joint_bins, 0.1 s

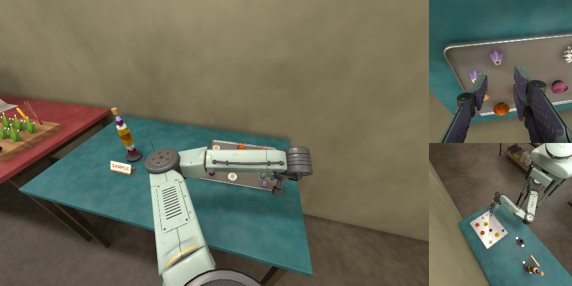R joints -38 85 86 127 -58 -99 -77, 694 -149 74, 50 7 -86, 10 99 14, 35. Torso joints 618. Base. Head 8 39. Camera 241 11 598, 77 10 -63, 13 -99 0

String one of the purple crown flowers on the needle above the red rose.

128 125 133 126 133 131 129 74 128 128 128 128 128 128
